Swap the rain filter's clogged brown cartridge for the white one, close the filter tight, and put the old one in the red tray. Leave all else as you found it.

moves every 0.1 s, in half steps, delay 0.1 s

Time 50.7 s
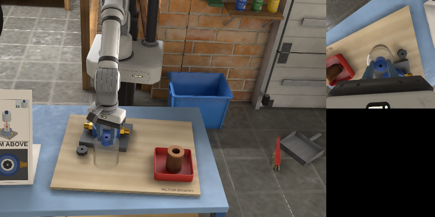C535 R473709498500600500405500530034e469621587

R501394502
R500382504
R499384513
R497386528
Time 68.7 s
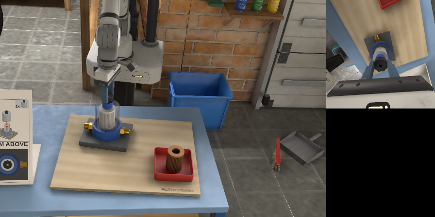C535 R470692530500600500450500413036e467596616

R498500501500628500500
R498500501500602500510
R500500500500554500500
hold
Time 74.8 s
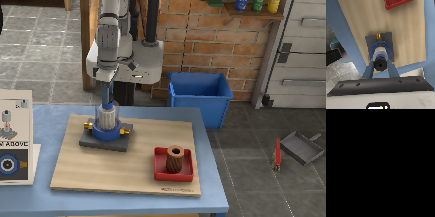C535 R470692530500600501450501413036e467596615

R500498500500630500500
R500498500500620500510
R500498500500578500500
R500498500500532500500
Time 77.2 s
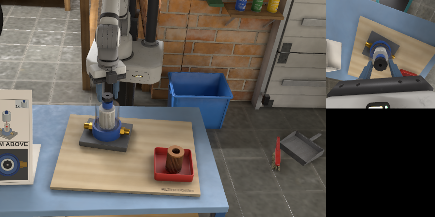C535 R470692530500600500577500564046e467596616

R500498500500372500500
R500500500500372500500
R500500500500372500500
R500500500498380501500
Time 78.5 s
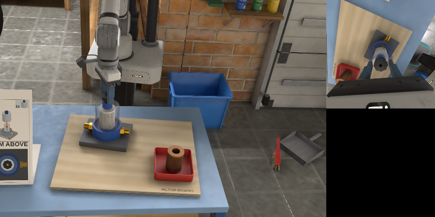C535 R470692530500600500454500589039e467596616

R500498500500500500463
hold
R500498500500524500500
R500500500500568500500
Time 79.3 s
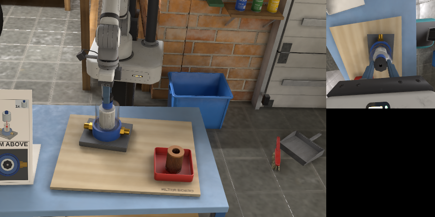C535 R470692530499600500532500595036e467596616

R500500500499618498500
R500500500499618498500
R500500500499618498500
R500500500499618498500
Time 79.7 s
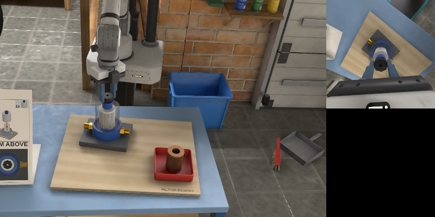C535 R470692530499600500587501550036e467596616

R500500500499618498500
R500500500499616498500
R500500500499616498500
R500500500499618498500
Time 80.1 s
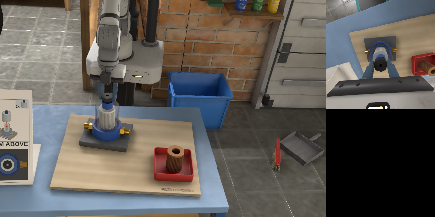C535 R470692530499600501592501461036e467596615

R500500500499618498500
R500500500499618498500
R500500500497618499500
R500500500497618499500
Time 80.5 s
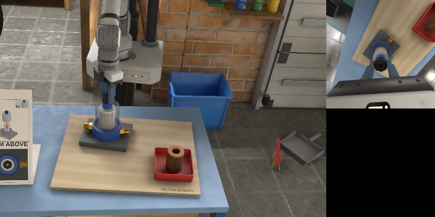C535 R470692530500600501534501406036e467596615

R500500500497616499500
R500500500497616499500
R500500500497610499500
R500500500498600501500
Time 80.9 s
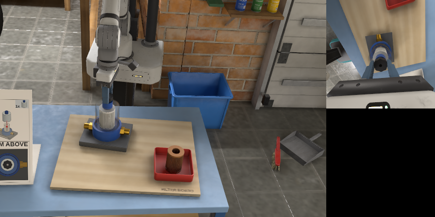C535 R470692530500600501465501407036e467596615

R500500500498582501500
R498500501498564501500
R500500500498546501500
R500500500498530501500
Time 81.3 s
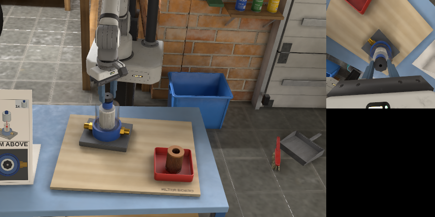C535 R470692530500600500421500438036e467596615

R500500500500518500500
hold
hold
R498498501500506500516
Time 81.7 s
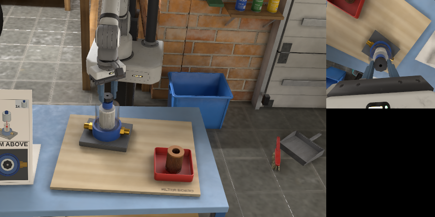C535 R470692530500600500418500442036e467596616

hold
hold
R500500500
R500496500500502500518
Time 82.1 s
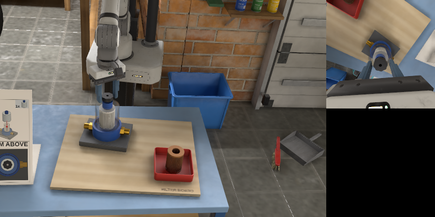C535 R470692530500600500417500444052e467596616

R500478500
R501452502
R500424511
R500412524
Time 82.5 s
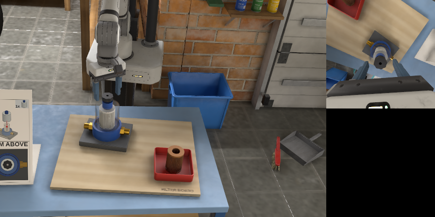C535 R470686530500600500417500445070e467594619

R498420546
R499444564
R499470564
R500488550
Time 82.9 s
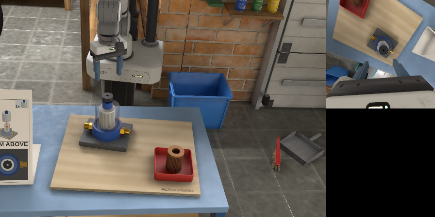C535 R470672540500600500417500445070e467588632

R499498527
hold
hold
hold
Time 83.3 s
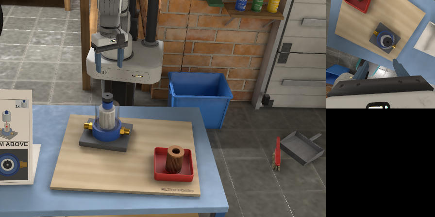C535 R469671545500600500417500445070e466587635

hold
hold
hold
hold
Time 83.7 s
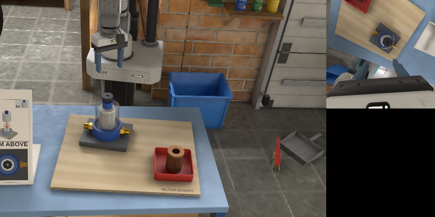C535 R469671545500600500417500445070e466587635

hold
hold
hold
hold
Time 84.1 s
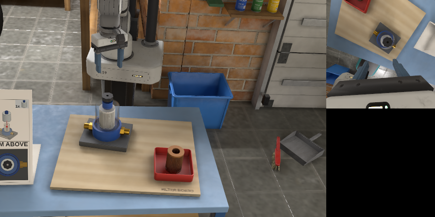C535 R469671545500600500417500445070e466587635

done
